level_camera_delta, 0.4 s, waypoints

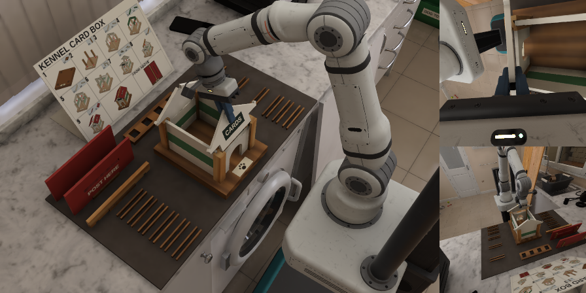R 27 981 808, 32 92 -24, -74 40 55, 9. Base. Camera 1213, 0 81 59, 100 0 0

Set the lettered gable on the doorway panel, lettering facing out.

R510502492515500520491 B500500500
